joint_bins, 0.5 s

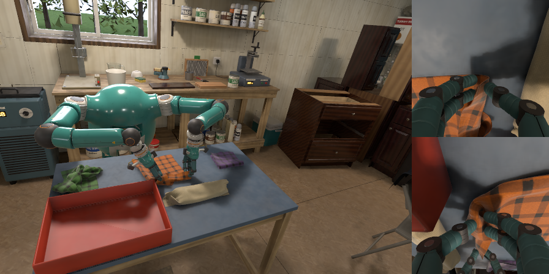R joints 118 44 -72 94 97 -65 -107, 525 88 45, 5 47 -88, -100 -3 -7, 9, tips 0 -14 145, 12 13 146, -12 13 146. L joints 114 80 -74 107 -81 83 55, 528 232 39, 7 -8 -99, 100 2 6, 9, tips 0 14 145, 12 -12 146, -12 -12 147. Torso joints 322. Base. Camera 1330 -113 689, -79 40 -46, 40 91 11

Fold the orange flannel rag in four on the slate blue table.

128 129 128 129 128 128 129 53 128 123 128 128 132 128 128 132 128 128 126 128 124 128 129 126 54 128 132 128 128 123 128 128 123 128 128 128 128 128
